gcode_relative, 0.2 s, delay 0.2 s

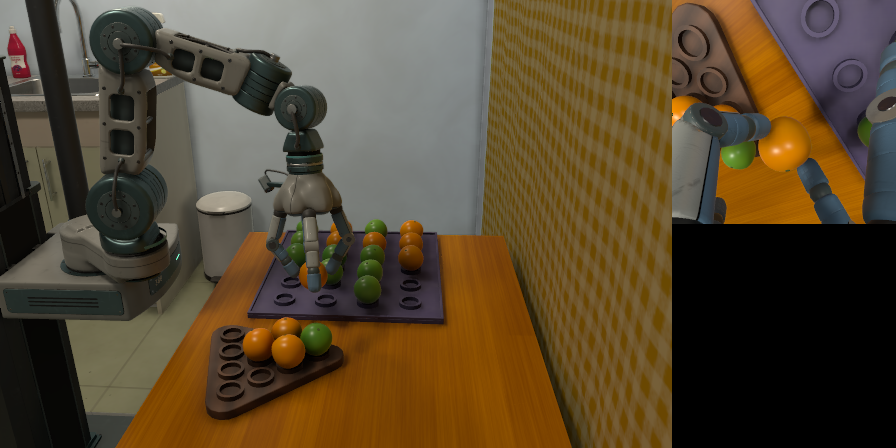R 500 -143 119, 4 -16 -99, 98 18 1, 41, tips 0 -29 157, 108 0 151, 0 31 157, -98 0 155. Base. Camera 650 -1096 580, -10 92 -37, 99 10 -3

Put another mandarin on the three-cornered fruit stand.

G91 G1 X-27.3 Y-23.2 Z-7.6 A-0.7 B-0.2 C5.6 S26.3
